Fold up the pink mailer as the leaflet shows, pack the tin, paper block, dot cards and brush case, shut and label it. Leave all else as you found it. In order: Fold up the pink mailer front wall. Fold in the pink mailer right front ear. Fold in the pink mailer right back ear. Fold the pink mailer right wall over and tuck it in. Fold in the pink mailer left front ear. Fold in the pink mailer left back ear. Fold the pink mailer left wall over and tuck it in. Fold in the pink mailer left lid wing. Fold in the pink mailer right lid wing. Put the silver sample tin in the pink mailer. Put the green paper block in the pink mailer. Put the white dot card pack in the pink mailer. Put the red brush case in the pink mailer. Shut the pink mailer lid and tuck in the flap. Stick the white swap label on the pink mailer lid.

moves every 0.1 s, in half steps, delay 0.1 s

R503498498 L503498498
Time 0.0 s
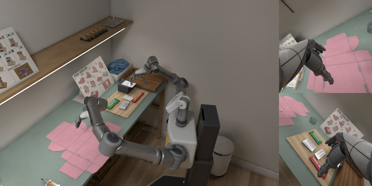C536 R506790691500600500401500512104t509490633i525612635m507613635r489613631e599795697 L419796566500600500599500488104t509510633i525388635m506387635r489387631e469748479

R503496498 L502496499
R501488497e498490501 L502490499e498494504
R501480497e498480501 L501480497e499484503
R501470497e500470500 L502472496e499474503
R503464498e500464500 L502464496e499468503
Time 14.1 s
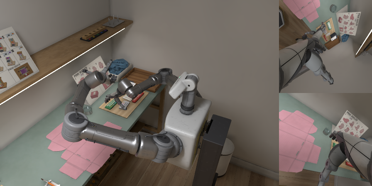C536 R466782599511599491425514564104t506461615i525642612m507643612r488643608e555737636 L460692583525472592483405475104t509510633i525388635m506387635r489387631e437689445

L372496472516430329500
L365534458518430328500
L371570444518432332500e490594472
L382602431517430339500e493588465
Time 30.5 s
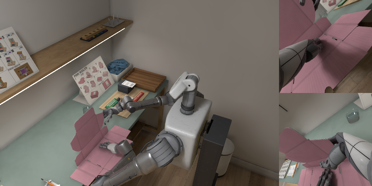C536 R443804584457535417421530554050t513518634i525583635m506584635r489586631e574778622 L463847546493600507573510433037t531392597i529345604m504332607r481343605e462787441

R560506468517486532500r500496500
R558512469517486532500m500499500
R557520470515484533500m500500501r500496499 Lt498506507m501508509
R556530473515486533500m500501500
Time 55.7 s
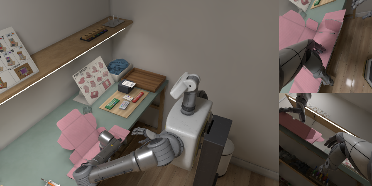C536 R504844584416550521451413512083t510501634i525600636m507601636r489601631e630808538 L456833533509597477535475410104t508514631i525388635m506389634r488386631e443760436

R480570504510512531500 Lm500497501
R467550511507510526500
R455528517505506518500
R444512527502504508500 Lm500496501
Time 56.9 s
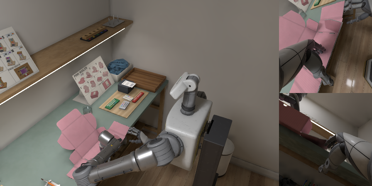C536 R489847594408526529476403508083t510501634i525600636m507599635r489601631e607815545 L455833533508597477533476409104t508514631i525388635m506390635r488386631e443759436

R487406480495482487500i500501500m500504501 L485510488495532496500m501492500
R482416474494482480500i500503500m500500501 L485510490496528497500m501491500
R481434476493480474500i500504499m500498500 L491510491495518498500m501491499
R479450482492480472500i500504499 L495510496495512498500
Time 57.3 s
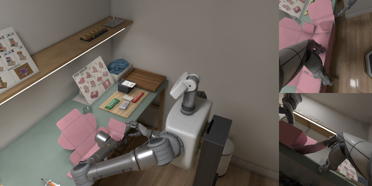C536 R486830591409537517464407507084t510501634i525600636m507603636r489601631e617813549 L453833531503597476515476404104t508514631i525388635m507389635r488386631e441755435

R477458483491480471500 L498510496495508498500m500491499
R469458480490480469500i500501499 L498510496496508497500
R461458473490480469500i501498500 L497510495496506497500
R453460466489482467500i501497501 L498510496495506498500
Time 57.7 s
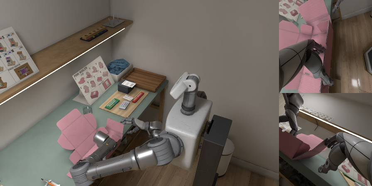C536 R481821586417556502444417506085t510501634i524602635m507601635r489601631e620810564 L452833531501597475508475403104t508514631i525388635m507388635r488386631e440753435

R453466457490486469500i501496501 L498510496
R474482433493498488500i501497501 L500510496494504497500
R498498411496510505500i501500501 L500510496
R504504412497520508500i501503501
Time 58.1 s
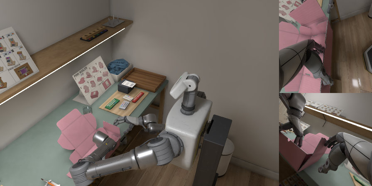C536 R473815577429570492429430506082t510501634i525598636m507601635r489601631e613809574 L451833531501597475505475403104t508514631i525388635m507389634r488386631e440752435

R494504433500526500500i500505500
R478506458500530491500i500505499 Lm500499501
R466508475499532485500i501506497 Lm500499502
R459508487500528482500i502506497e422498394 Lm500501503
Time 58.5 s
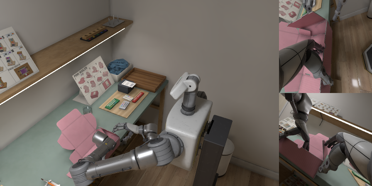C536 R473816563428570503432429519085t510501634i524602636m507601635r489601631e608815538 L451833531501597475505475403104t508514631i525388635m507388634r488386631e440752436

R458508493499520480500e426500451 L503510496495498498500m500501503
R458508497497510477500i502495500e436506507 L504510495495492498500m499499502
R463506499495504478500i501487502e445508538 L507512496495488498500m499497501
R478504500497502486500e467508536 L505512497495490498500m499495500
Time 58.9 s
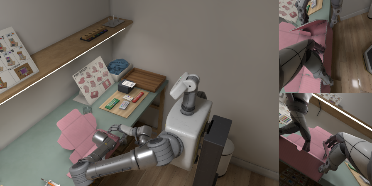C536 R465818561440579512427439531087t510501634i526607633m507601635r489601631e594815525 L451833531502597476506476403104t508514631i525388635m507389636r488386631e440752435

R491502500499500494500t501504500e485504519 Lm499493499
Rt501508500 L502512495493498499500m499490498
Rt502511501 Lm499488497
Rt502512501 Lm498488497
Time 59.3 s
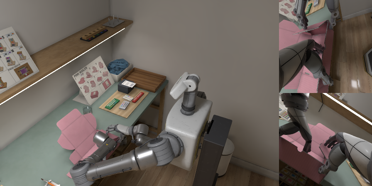C536 R462818561445583511423445532085t510499633i526599635m507601635r489601631e590816529 L452833531502597476510476403104t508514631i525388635m507389635r488386631e441754435

Rt502512501 Lm498488498
L502508499t500499501m500499500r500501500
L507482501495488498500t501496502i500503500m500503501r500505500
L513446502495474498500t501492503i500507501m501506502r500508500e492478506
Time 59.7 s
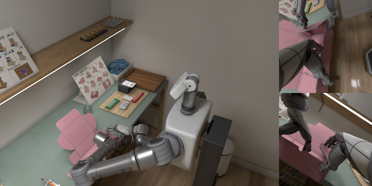C536 R462818561445583511423445532079t511505634i526599635m507601635r489601631e590816529 L452833531502597476511476404104t508514631i525388635m506386634r488387631e441754435

Rt499492499 L513418507497466499500t501490501i500509500m500510501r500510500e488468507
R504500500t498484498 L512410510497464499500t502490501i500510500m500510501r500510500
Rt497484498 L510418511497464499500t501492500i500510500m500510500r500510500
Rt499496500 L507424512501464502500t501492500i500510500m500510500r500510500
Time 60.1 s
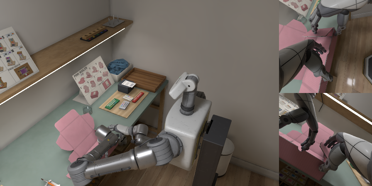C536 R462819561445583511423444532082t511501633i526599635m507601635r489601631e590816529 L454820532509596475531474408089t510502634i525399635m506396635r488398631e439749435

Rt501504501 L496438514505468504500t501491500i500510500m500510500r500511500
Rt501507501 L494464510505482504500t502490500i500510500m500510500r500511500
L496486505t502490500i500505500m500511500r500505500
L501498502500500500500t502491500i500505500m500505500r500504500
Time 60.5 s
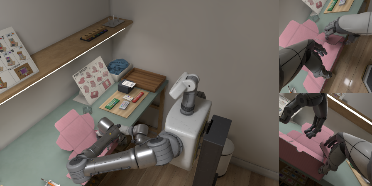C536 R462819561445583511423444532085t510499634i526599635m507601635r489601631e590816529 L453808534512597480550477416065t512492634i525412635m506409635r489412631e438746437

Rt500502500 Lt501497500m500504500
Rt500503500 Lt501497500i500502500
L496490502504496503500t500493499i500504499m500504499
Rt501504501e499502514 L487476509508488507500t500498500i501500500m500501500
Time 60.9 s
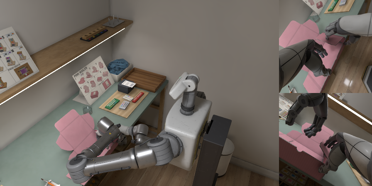C536 R462819561445583511423444532083t510501634i526599635m507601635r489601631e590816529 L453808535512597480550477416052t513484634i525416635m506416635r489416631e438746437

L466462518513482511500i500499500
L442456528516476514500
L424454531519472515500m500499500
L417454535519472515500
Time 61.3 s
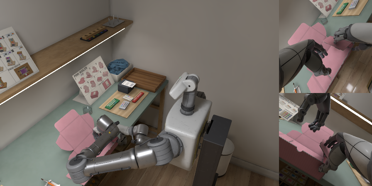C536 R462819561445583511423444532081t511502634i526599635m507601635r489601631e590816531 L446801538507599489561487421049t513482634i525416635m506417635r489416631e438745437

L415456540515476512500e497490520
L417456548510482511500e494480535
L419456556506486508500e495478546
L421456560505490506500e497478554
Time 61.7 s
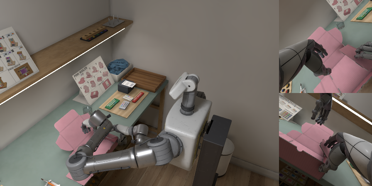C536 R462819561445583511423444532081t511503634i526599635m507601635r489601631e590816531 L428792547500600500574500432050t513482634i525416635m506416635r489416631e437743441

L423458563505490506500e499476562
R503500501 L422462562504490507500e502480564
L421466564504490507500e506480571
L419470565506490508500e510484574
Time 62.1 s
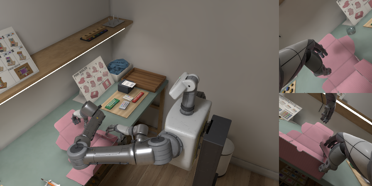C536 R462819561445583511423444532081t511503634i526599635m507601635r489601631e591816531 L411784559497600503579504438050t513482634i525416635m506416635r489416631e436738453

L419478565506490508500e514486578
L419490561505488506500e521492582
L419504556503488505500e528496592
L420522554503490505500e537504600
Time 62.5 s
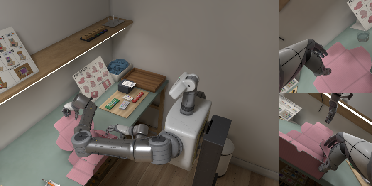C536 R462819561445583511423444532080t511503634i526599635m507601635r489601631e591816531 L393780572493600505583508444050t513482634i525416635m506416635r489416631e439734468

L435536543502492504500e543512595
L461542525501492502500e538516568
L491546505500494500500
L519550488499498498500
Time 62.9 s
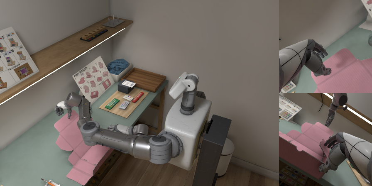C536 R462819562445583511423444532080t511503634i526598635m507601635r489601631e591816531 L379787581493600504586508450050t513482634i525416635m506416635r489416631e446735486

L528544481
Rt500497499 L519524485
Rt499496499 L509506495
hold
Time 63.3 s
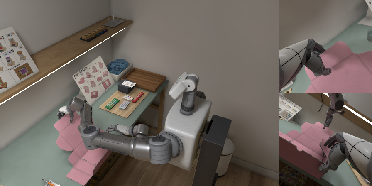C536 R462819561445583511423444532080t511503634i526598635m507601635r489601631e591816531 L383795579494600504587507451050t513482634i525416635m506416635r489416631e446740483

Rt500499500
Rt500501500
hold
hold
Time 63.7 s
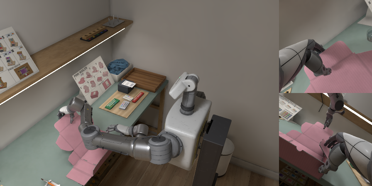C536 R462819561445583511423444532083t510500634i526598635m507601635r489601631e591816531 L383795579494600504587507451050t513482634i525416635m506416635r489416631e446740483

R502498499
Re497502511
R501500497e496502518 L503498496
hold
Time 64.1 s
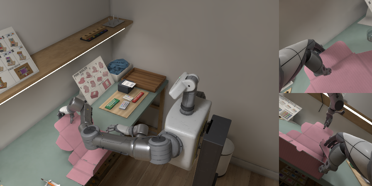C536 R462819561445583511423444532082t511501634i526598635m507601635r489601631e591816531 L383795579494600504587507451050t513482634i525416635m506416635r489416631e446740483

hold
hold
hold
hold
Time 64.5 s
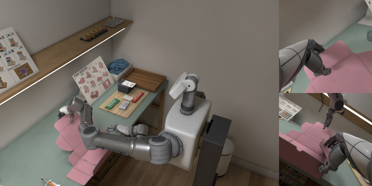C536 R462819561445583511423444532082t511501634i526598635m507601635r489601631e591817533 L383795579494600504587507451050t513482634i525416635m506416635r489416631e446740483

L504496498
L505496497
hold
L503498496
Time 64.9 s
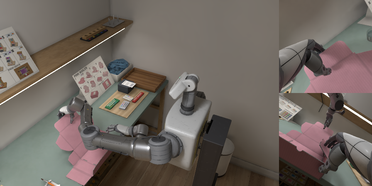C536 R462819561445583511423444532082t511501634i526598635m507601635r489601631e591817533 L383795579494600504587507451050t513482634i525416635m506416635r489416631e445740482

L501498497
L504496495t500498500i500501500m500502500r500502500
L527482483t501495500i500505500m500505500r500505500
L549464469499500498500r500505500
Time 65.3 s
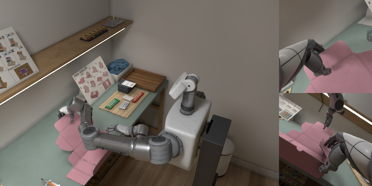C536 R462819561445583511423444532082t511501634i526598635m507601635r489601631e591817533 L383795579494600504587507451049t513482634i525416635m506416635r489416631e445740482

L558448465t501496500i500505500m500505500r500505500
L557442466498500496500t501496500i500505500m500505500r500505500
L557444467i500504500m500505500r500505500e480474463
L558446469t501496500i500504500m500505500r500505500
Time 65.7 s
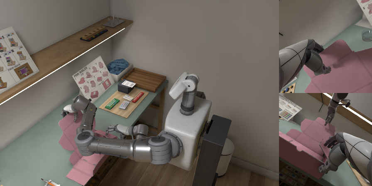C536 R462819561445583511423444532082t511501634i526598635m507601635r489601631e591817533 L394786572494600504587507451037t514476634i525422635m506423635r489423631e440739471

L561452466495500496500t501496500i500504500m500505500r500505500
L565458464i500504500m500505500r500505500
L566464463497500495500t501496500i500504500m500505500r500505500
L568470462t501496500i500505500m500505500r500505500e491488471
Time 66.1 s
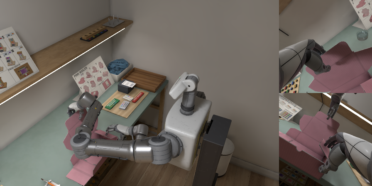C536 R462819561445583511423444532082t511501634i526598635m507601635r489601631e591817533 L406776566495600503587505451027t515472634i525427635m506429635r489429631e437735462

L570476461t501496500i500505500m500505500r500506500e492488472
L568482462495500496500t501496500i500505500m500505500r500506500
L550488471t501496500i500505500m500505500r500506500
Rt500501501 L532494483t501496500i500505500m500506500r500506500
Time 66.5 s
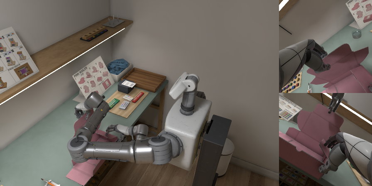C536 R462819561445583511423444532082t511501633i526598635m507601635r489601631e591817533 L419771558497600502587504451016t516467634i525433635m506435636r489436632e436733456

Rt500502501 L514498493t501496500i500505500m500506499r500506500
Lt501496500i500505500m500506499r500505499
Rt500503500 Lt501496500i500505500m500505500
Lt501496500i500505500
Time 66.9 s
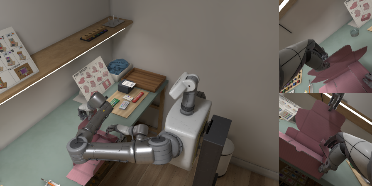C536 R462819561445583511423444532082t510501634i526598635m507601635r489601631e591817533 L423771556498600501587502451005t516462634i525440636m506442635r489443632e436733454

Lt501496500i500504500m500499500
Lt501491497i499505498m500503498r500504500
Lt502481492i498510495m500506496
Lt503473488i497514493m499509495r500504498
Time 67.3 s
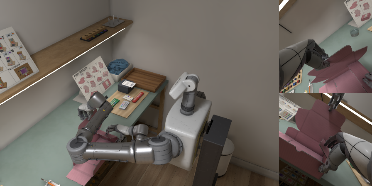C536 R462819561445583511423444532082t511502634i526598635m507601635r489601631e591817533 L423771556498600501587502451000t517460634i525443636m506443636r489445631e435733454

L504498503t503474489r500505498
Lt503474489i496514494m500509496
Lt503474489r500504498
Lt502474488r501505498
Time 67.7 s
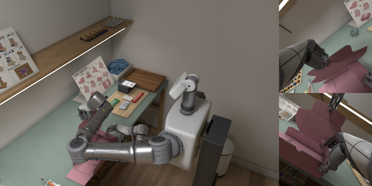C536 R462819561445583511423444532081t511502634i526598635m507601635r489601631e591817533 L423771556498600501587502451000t517458634i525444635m506445635r488446632e436733455

Lt502474488
Lt502474488m498508496
R495500498500494496500e491504539 Lt502474489
R484504495501484488500e481506593 Lt502474489
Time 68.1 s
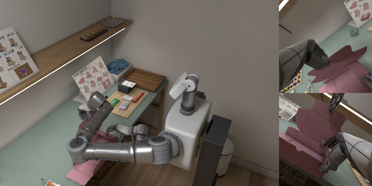C536 R462819561445583511423444532081t511502634i526598635m507601635r489601631e591817533 L423771556498600501587502451000t517458634i522445635m507445635r489446632e436733455

R478508496501476486500e473502634 Lt502474489
R478510498502472483500e473492646 Lt502474489
R487510498501474481500e471484633 Lt502474488i500513494
R494508497503476480500 Lt502474488
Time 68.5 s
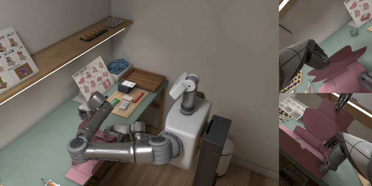C536 R458821560452587505415452520081t511502634i526596635m507601635r489601631e587817555 L423771556498600501587502451000t517459634i522445635m506445635r489446632e436733455

R497508495503476480500 Lt502474488i499512494
R498508496504476478500 Lt502474489i497511495
R499506498504482482500 Lt502474488
R500502500502490490500t500498500m500499500 Lt502474488r500505497
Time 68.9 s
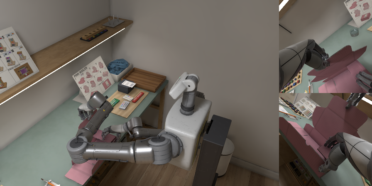C536 R458823559464593501407464504080t511503634i526596635m506601635r489601631e581813574 L423771556498600501587502451000t517459634i526445635m506445635r489446631e436733455

Rm500498501 Lt502474489
Rt500497499 Lt502474489
Rt500499500m501497501 Lt502474489r500504498
Rt500501500m501496501 Lt502474489
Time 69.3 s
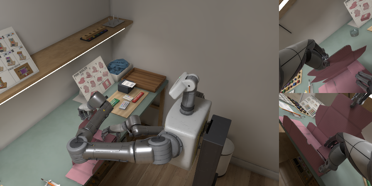C536 R458823559468595500405468499081t510501634i526596635m506601636r489601631e579811577 L423771556498600501587502451000t517459634i526445635m506445635r489446631e436733455

R502496499500500491500t500499500i499507500m500502499r500502500 L500498500t502474489
R500490500499500476500 L496498502t502474489
R498482501499500464500t500499500i499505500 L495498503t502474489
R497480504500502462500m500502500 L493498504t502474489m500507497
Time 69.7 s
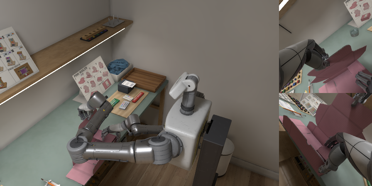C536 R458823559475597500403475500085t510500634i525601635m507602635r489603632e575810579 L423771556498600501587502451000t517459634i526445635m506445635r489446631e436733455

R495478503499500460500 L495498503t502474489
R494478501499498460500 L495498503t502474489
R494480501500496462500 L495498503t502474489
R494484501501494463500m500499501 L496498502t502474489
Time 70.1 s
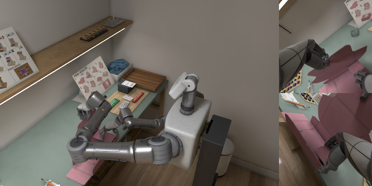C536 R458819560502600500400502499087t510500634i525602635m507604635r489603631e558804584 L421771557498600500587502451000t517458634i526445635m507445635r489446631e436733456

R495488503502486474500m500498501 L498498501t502474489m499508496
R497492506502472487500 Lt502474489
R501496511500464496500m500498500 Lt502474489
R504496516499462498500 Lt502474489
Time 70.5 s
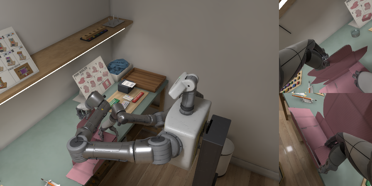C536 R457817561520598503403521489087t510500634i525602635m506603636r489603631e547798587 L420771558498600501587502451000t517458634i526445635m507445635r489446631e436733456

R503498519498462501500m500499500 Lt502474489
R502498521498462501500 Lt502474489
R502498521499462503500 Lt502474489
R501500520497462504500 Lt502474489r500505497
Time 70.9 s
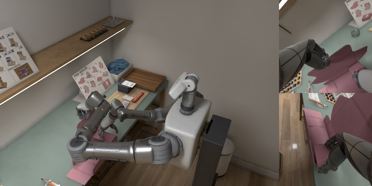C536 R457816565519598508410521462086t510500634i525602635m507602635r489603631e547794594 L420771558498600501587502451000t517458634i526444635m507445635r489446631e436733456

R502504517493466508500 Lt502474489
R503506514489468513500 Lt502474489
R503508514486470516500 Lt502474489r500504498
R502512512485470519500m500501500 Lt502474489
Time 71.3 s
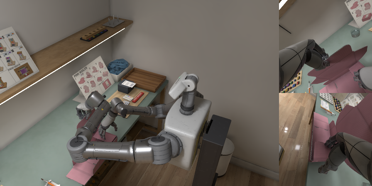C536 R457817568511599508421514440086t510500634i525602635m506602635r489603631e550791600 L420771558498600501587502451000t517458634i526444635m507445635r489446631e436733456

R500512513484470517500 Lt502474489
R499514512482470516500 Lt502474489
R498512513479472516500 Lt502474489
R497514511479472516500 Lt502474489
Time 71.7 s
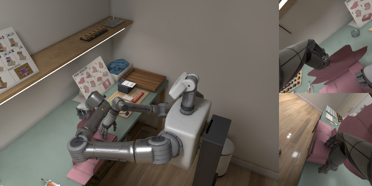C536 R456820571498600497436497423086t510500634i525602635m506602635r489603631e555791604 L420771558498600501587502451000t517458634i526444635m507445635r489446631e436733456

R497510508484478513500 Lt502474489
R499504503 Lt502474489
R502500499498498501500 Lt502474489
Lt502474489
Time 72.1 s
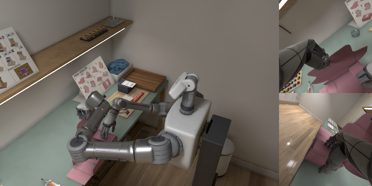C536 R455822572491598485449482416086t510500634i525602635m506602635r489603631e556790605 L420771558498600501587502451000t517458634i526444635m507445635r489446631e436733456

Lt502474489
Lt502474489
Rt500502500i500497500m500498500r500499500 Lt501480492i497509496m499506497r500503498
R499500498502496499500t501505500i500494500m500495500r500495500 L505498497t500493498i499503499m500502499r500501499
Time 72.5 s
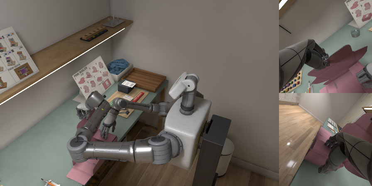C536 R455822572491598485449482416087t510500634i525602635m506603635r489603631e556790605 L420771558498600501587502451000t517458634i526444635m507445635r489446631e436733456

R498500496504494498500t501505500i500494500 L509498495t500501500i501500500m500499500r500499500
R497498495504494498500t501505500i500494500m500495500r500495500 L511498494i501499500
R498496492504498498500t501505500i500494500m500495500r500495500 L512498493m500499500r500499500
R497496490504500498500t501505500i500494500m501495500r500495500 L511498492t500500499i500499500m500499500r500499500
